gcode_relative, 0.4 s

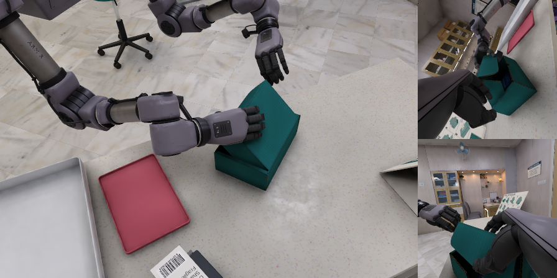R 559 -57 910, 0 77 -63, 89 28 35, 63, tips 17 8 125, 24 84 125, 5 87 125, -15 91 121, -36 87 109. L 578 143 891, 54 -27 -80, -4 94 -35, 22, tips 15 -28 124, 22 -65 125, 5 -65 125, -12 -66 121, -32 -67 109. Base. Camera 775 -589 1487, -34 56 -75, 89 45 -6

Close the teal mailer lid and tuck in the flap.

T1 G91 G1 X7.6 Y-1.0 Z-8.1 A-0.1 B-0.6 C0.3 S45.7
T1 M100 (thumb) 0.3 -1.2 0.1
T1 M100 (index) -0.2 -1.3 0.0
T1 M100 (middle) 0.0 -2.2 0.0
T2 G91 G1 X10.9 Y-0.7 Z3.5 A-1.7 B7.7 C1.1 S21.6
